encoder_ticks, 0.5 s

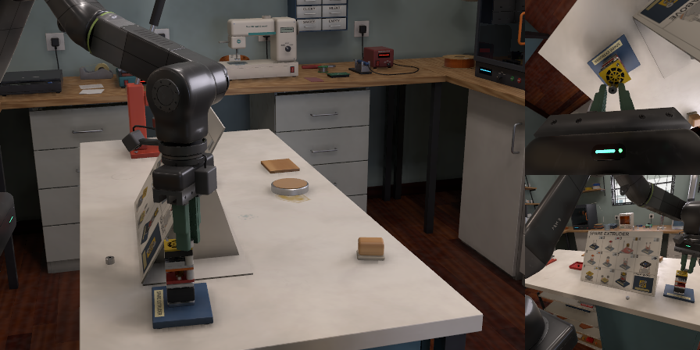R joints 37 54 56 0 70 -8, 535 -439 125, 0 0 -100, 49 87 0, 21. Torso joints 444. Base. Camera 504 -1413 519, 14 95 -29, 99 -15 -2
2469,2661,2683,2049,2845,1961,21,444,0,0,2048

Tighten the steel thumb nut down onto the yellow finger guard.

2467,2661,2684,2046,2844,1193,21,444,0,0,2048
